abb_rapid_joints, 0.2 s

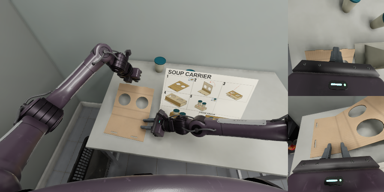R joints 53 51 -105 103 0 1 -129, 423 -18 857, 31 78 -54, 93 -36 0, 30. L joints 57 17 -50 68 -68 -36 -87, 642 17 970, 36 -32 -88, -36 -91 19, 0. Torso joints 807. Base. Camera 127 -4 1510, 59 -3 -80, -4 -100 0
T_ROB_R: MoveAbsJ [53.3,50.8,-105.0,103.2,-0.1,0.9,-129.2], vmax, fine, tool0;
T_ROB_R: g_MoveTo 30.0;
T_ROB_L: MoveAbsJ [57.0,16.5,-50.0,67.6,-67.8,-35.6,-87.1], vmax, fine, tool0;
T_ROB_L: g_MoveTo 0.0;
Set_torso [807.4];
Set_base [0.0,0.0,0.0];

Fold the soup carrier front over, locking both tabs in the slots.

T_ROB_R: MoveAbsJ [53.2,50.2,-105.4,102.2,-1.1,0.1,-129.0], vmax, fine, tool0;
T_ROB_L: MoveAbsJ [59.6,13.1,-50.8,59.7,-69.1,-34.5,-88.5], vmax, fine, tool0;
T_ROB_L: g_MoveTo 3.5;
Set_base [0.0,-0.1,0.0];
